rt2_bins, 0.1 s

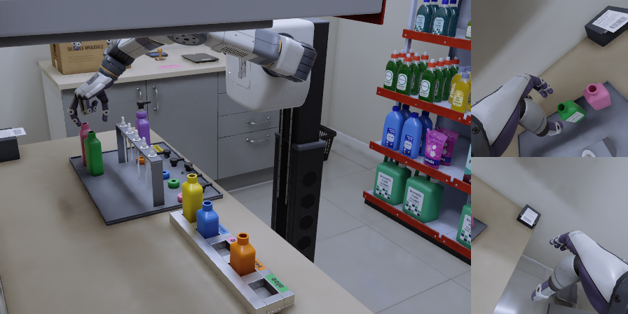R 492 -435 325, 0 0 -100, 100 0 0, 96, tips 15 -12 123, 21 106 124, 4 106 125, -13 107 122, -28 104 102. L 585 -44 184, 0 0 -100, -100 -5 0, 61, tips 15 -9 125, 24 -85 126, 6 -85 125, -10 -40 66, -21 -39 60. Base. Camera 792 1346 640, -40 -83 -39, -90 43 1

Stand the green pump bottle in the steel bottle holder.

0 128 128 128 128 128 128 0 128 128 128 128 128 128 128 128 128 128 128 128 128 128 128 128 127 124 128 128 135 91 128 128 128 128 128 128 128 128 128 128 128 128 128 128 128 128 128 128
